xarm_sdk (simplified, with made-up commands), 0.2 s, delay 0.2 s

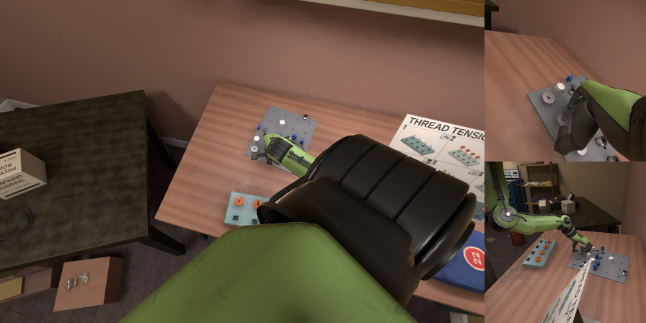R 375 -404 17, 0 0 -100, 78 -63 0, 24, tips 16 20 106, 16 74 107, 6 44 74, -10 40 66. Base. Head -40 62. Camera 100 -42 785, 36 -30 -88, -64 -77 0
arm.set_servo_cartesian([374.7, -404.2, 17.3, -180.0, 0.0, 51.2])
arm.set_gripper_position(211)
arm.move_thumb(16.3, 19.8, 106.2)
arm.move_index(16.5, 73.8, 107.1)
arm.move_middle(6.1, 43.5, 74.3)
arm.move_ring(-9.9, 40.1, 66.2)
base.move(0.0, 0.0, 0.0)
head.move(-40.0, 62.0)

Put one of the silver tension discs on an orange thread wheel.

arm.set_servo_cartesian([374.3, -404.1, 8.8, -180.0, 0.0, 52.3])
arm.set_gripper_position(212)
arm.move_index(16.3, 73.9, 107.1)
arm.move_middle(6.1, 43.6, 74.6)
arm.move_ring(-9.9, 40.1, 66.9)
head.move(-39.9, 62.0)
